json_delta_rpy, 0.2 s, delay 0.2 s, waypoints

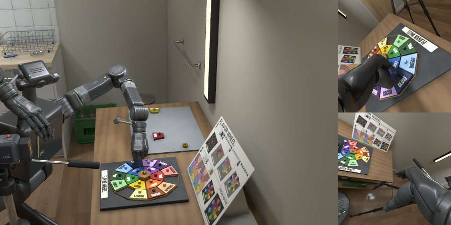R 266 -275 394, -1 1 -100, 100 0 -1, 96, tips 15 -12 123, 21 106 124, 4 106 125, -13 107 122, -28 104 102. L 458 145 46, -5 5 -100, -33 94 6, 3, tips 15 -33 125, 16 -57 126, 6 -45 63, -11 -43 56, -22 -42 51. Base. Camera 1021 -1233 997, -25 87 -43, 96 28 -1

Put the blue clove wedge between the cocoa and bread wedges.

{"right": {"position": {"x": -0.1, "y": 1.2, "z": 0.2}, "rotation": {"roll": -0.3, "pitch": -0.3, "yaw": 0.0}, "thumb": {"thumb_x": -0.1, "thumb_y": 0.0, "thumb_z": 0.0}}, "left": {"position": {"x": -1.6, "y": 2.4, "z": -2.9}, "rotation": {"roll": -2.9, "pitch": -2.8, "yaw": 0.1}, "grip": 0.07, "thumb": {"thumb_x": 0.0, "thumb_y": 2.8, "thumb_z": 0.1}, "index": {"index_x": -0.1, "index_y": -3.8, "index_z": 0.2}, "middle": {"middle_x": -0.1, "middle_y": 0.0, "middle_z": 0.4}, "ring": {"ring_x": -0.2, "ring_y": -0.2, "ring_z": -0.1}, "little": {"little_x": 0.4, "little_y": 0.0, "little_z": -0.1}}, "base": {"forward": 0.1, "left": -0.2, "turn_left": 0.0}}
